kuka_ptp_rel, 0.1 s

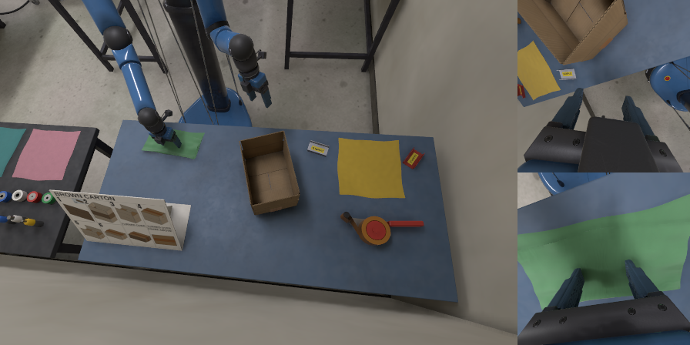R joints -30 21 52 0 -73 32, 478 17 16, 0 1 -100, 3 100 1, 72. L joints 35 -3 127 -7 -110 -68, 356 441 259, 13 24 -96, -47 -84 -27, 70. Torso joints 827. Base. Camera 932 583 1067, -33 -11 -94, -17 98 -6

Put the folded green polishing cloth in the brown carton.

R: PTP_REL {A1 0.00, A2 0.12, A3 -0.43, A4 0.00, A5 0.31, A6 0.00}
